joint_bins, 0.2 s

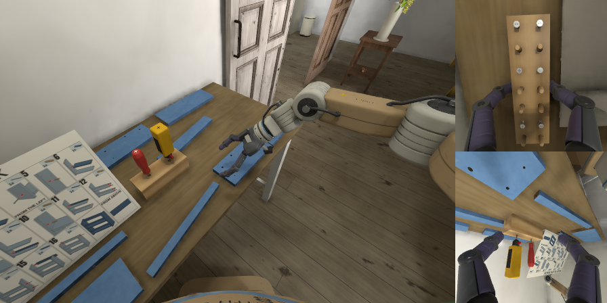R joints 82 18 -92 71 -45 21 -34, 468 1 136, -1 71 -70, -100 -1 0, 94, tips 0 -56 146, 0 55 146. L joints 81 70 -119 39 -54 37 119, 313 676 33, 15 -14 -98, -67 -75 0, 53, tips 0 34 145, 0 -35 146. Torso joints 525. Base. Camera 99 1 592, 66 -3 -75, -4 -100 0

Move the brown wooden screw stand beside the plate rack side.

128 128 128 128 128 128 128 191 128 128 128 128 128 128 136 131 128 132 120 124 124 77 128 128 128 128 128 128 128 128 128 128
